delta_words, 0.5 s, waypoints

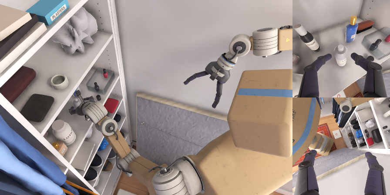R 225 640 492, -40 90 -18, -72 -19 66, 126, tips 0 -74 146, 0 74 147. L -324 789 536, -56 60 57, 71 0 70, 51, tips 0 34 146, 0 -34 147. Camera 2033, 0 81 59, 100 0 0

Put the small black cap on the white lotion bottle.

R right 1 tipaway 0 L right 80 down 2 away 9 tipaway 4 cw 5 tipleft 3 open 1t500501500
